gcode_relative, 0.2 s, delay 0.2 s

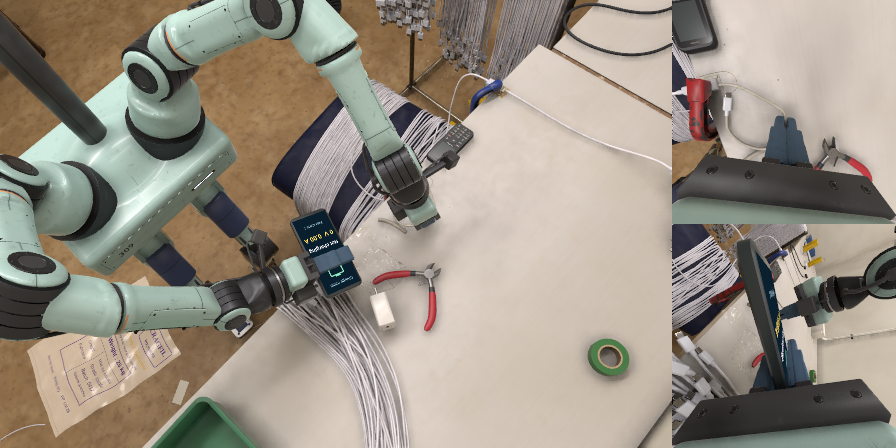R 405 156 107, 27 90 -34, 27 26 92, 13. L 449 335 41, 15 19 -97, 91 -40 7, 4. Camera 690 -8 986, -35 21 -91, 71 69 -12

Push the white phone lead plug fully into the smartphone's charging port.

T1 G91 G1 X0.0 Y0.0 Z0.0 A0.0 B0.0 C0.0 S0.0
T2 G91 G1 X8.3 Y9.1 Z-0.7 A-0.9 B-1.3 C11.0 S5.2
